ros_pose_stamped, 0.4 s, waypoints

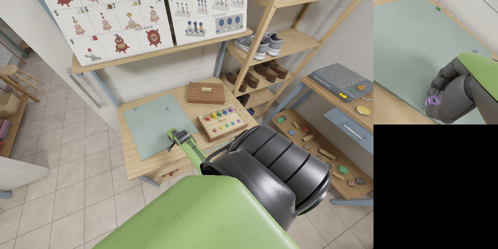R 438 -172 891, 0 0 -100, 100 -5 0, 13, tips 15 33 124, 24 61 125, 6 61 125, -10 41 59. Base. Camera 106 -41 1646, 43 -31 -85, -59 -81 0
pose: {position: {x: 0.4384, y: -0.1717, z: 0.8913}, orientation: {x: -0.724, y: -0.690, z: -0.001, w: 0.001}}
gripper: {position: 0.0129}
thumb: {thumb_x: 0.0148, thumb_y: 0.0331, thumb_z: 0.1243}
index: {index_x: 0.0238, index_y: 0.0609, index_z: 0.1253}
middle: {middle_x: 0.0058, middle_y: 0.0612, middle_z: 0.1253}
ring: {ring_x: -0.0097, ring_y: 0.0412, ring_z: 0.0591}
base: {forward: 0.0000, left: 0.0000, turn_left: 0.000}

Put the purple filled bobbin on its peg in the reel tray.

pose: {position: {x: 0.4716, y: -0.1699, z: 0.9366}, orientation: {x: -0.721, y: -0.693, z: -0.001, w: 0.001}}
gripper: {position: 0.0003}
thumb: {thumb_x: 0.0153, thumb_y: 0.0394, thumb_z: 0.1232}
index: {index_x: 0.0230, index_y: 0.0572, index_z: 0.1243}
middle: {middle_x: 0.0058, middle_y: 0.0578, middle_z: 0.1241}
ring: {ring_x: -0.0097, ring_y: 0.0422, ring_z: 0.0571}
